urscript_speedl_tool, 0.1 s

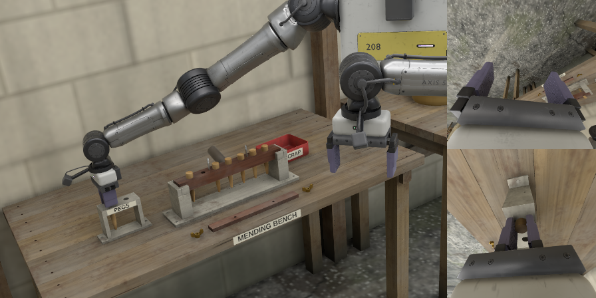R -431 741 1449, 1 100 0, -50 0 87, 20. L 203 474 953, 0 100 0, -91 0 42, 94. Base. Camera 862, -5 39 92, 99 13 0

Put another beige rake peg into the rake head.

speedl(in_tool([0.001, -0.001, -0.122, 0.00, 0.00, 0.00]), a=5) # right
rq_move(254) # right
speedl(in_tool([0.000, 0.000, 0.000, 0.00, 0.00, 0.00]), a=5) # left
rq_move(0) # left
set_base([0.000, 0.000, 0.00])
